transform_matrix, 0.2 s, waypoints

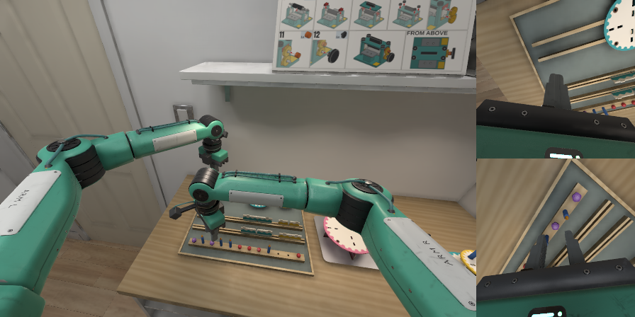R 487 157 82, 0 1 -100, 71 70 0, 30. L 704 197 148, -1 -1 -100, -46 -89 1, 0. Base. Camera 145 16 613, 82 13 -55, 15 -99 0
right matrix: -0.704 0.710 -0.004 0.487 0.710 0.704 0.006 0.157 0.007 0.001 -1.000 0.082; gripper: 0.030
left matrix: 0.887 -0.461 -0.007 0.704 -0.462 -0.887 -0.007 0.197 -0.003 0.009 -1.000 0.148; gripper: 0.000
base: 0.000 0.000 0.000

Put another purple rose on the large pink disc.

right matrix: -0.710 0.704 -0.005 0.486 0.704 0.710 0.005 0.157 0.008 0.000 -1.000 0.065
left matrix: 0.887 -0.462 -0.007 0.704 -0.462 -0.887 -0.007 0.198 -0.003 0.009 -1.000 0.148; gripper: 0.001
